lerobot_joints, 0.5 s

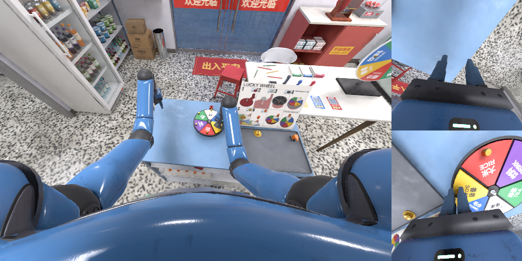R joints -4 18 93 0 -111 33, 536 -182 89, 0 0 -100, 48 88 0, 11. L joints 1 40 71 0 -111 12, 652 224 164, 0 0 -100, -23 97 0, 44. Torso joints 750. Base. Camera 97 -2 809, 50 -2 -87, -3 -100 0
{"right_j1.pos": -4.2, "right_j2.pos": 18.1, "right_j3.pos": 93.2, "right_j4.pos": 0.0, "right_j5.pos": -111.3, "right_j6.pos": 32.6, "right_grip.pos": 11, "left_j1.pos": 0.9, "left_j2.pos": 40.1, "left_j3.pos": 70.6, "left_j4.pos": 0.1, "left_j5.pos": -110.6, "left_j6.pos": 12.4, "left_grip.pos": 47, "t1.pos": 750.0, "forward.pos": 0.0, "left.pos": 0.0, "turn_left.pos": 0.0}

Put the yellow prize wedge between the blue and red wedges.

{"right_j1.pos": -4.1, "right_j2.pos": 17.8, "right_j3.pos": 91.5, "right_j4.pos": 0.0, "right_j5.pos": -109.3, "right_j6.pos": 32.4, "right_grip.pos": 0, "left_j1.pos": 0.9, "left_j2.pos": 40.1, "left_j3.pos": 70.5, "left_j4.pos": 0.1, "left_j5.pos": -110.6, "left_j6.pos": 12.4, "left_grip.pos": 47, "t1.pos": 750.1, "forward.pos": 0.0, "left.pos": -0.2, "turn_left.pos": 0.0}
